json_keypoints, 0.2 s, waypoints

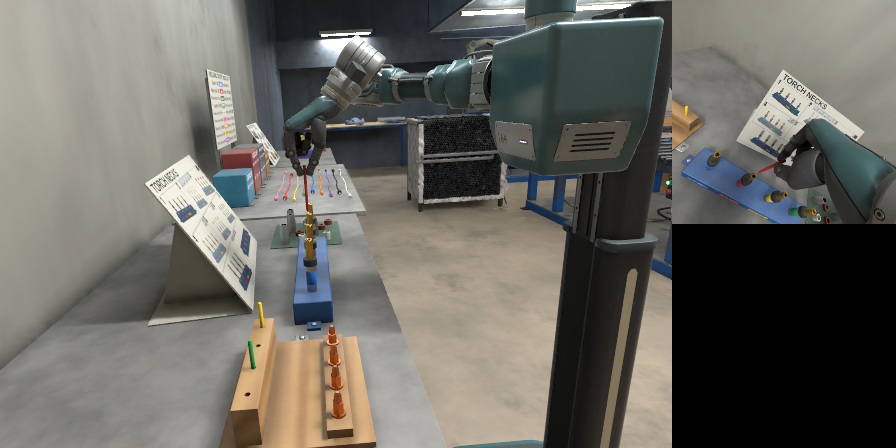R 467 -81 1058, 6 2 -100, 100 1 6, 0, tips 15 39 124, 16 56 126, 6 44 70, -10 41 62, -22 40 56. Base. Camera 444 707 1180, -4 -96 -29, -100 5 -5
{"arm": {"points": [459.8, -83.5, 1178.0, 457.0, -81.1, 1057.6, 477.0, -80.9, 1058.8], "thumb": [15.3, 39.4, 124.2], "index": [16.3, 56.3, 125.6], "middle": [6.3, 44.1, 69.8], "ring": [-9.5, 41.1, 61.9], "little": [-21.5, 40.0, 55.7]}, "base": [0.0, 0.0, 0.000]}

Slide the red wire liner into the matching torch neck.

{"arm": {"points": [459.8, -82.8, 1174.5, 457.0, -80.3, 1054.2, 477.0, -80.2, 1055.4], "thumb": [15.7, 44.4, 123.2], "index": [16.9, 52.0, 124.3], "middle": [6.2, 44.1, 69.6], "ring": [-9.6, 41.2, 61.8], "little": [-21.1, 40.2, 56.3]}, "base": [-0.1, -0.1, 0.000]}
